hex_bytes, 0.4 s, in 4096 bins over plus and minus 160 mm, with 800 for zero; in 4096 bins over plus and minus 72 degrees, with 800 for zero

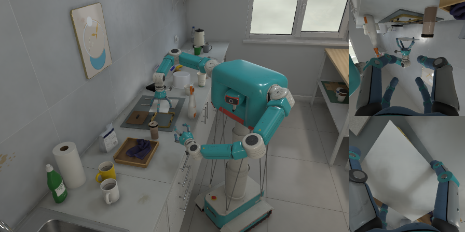R -135 860 1534, -1 100 2, -16 2 -99, 126, tips 0 -97 106, 66 0 123, 0 99 106, -73 0 121. L -9 837 1191, -37 0 93, -66 71 -26, 60, tips 0 37 123, 37 0 123, 0 -37 123, -37 0 123. Base. Camera 1852, -3 53 85, 100 5 0

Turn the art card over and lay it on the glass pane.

7AA771B0280980083800080080080080080080080080080080080080080080080080080080085A800800800800800800800800800800800800800800800
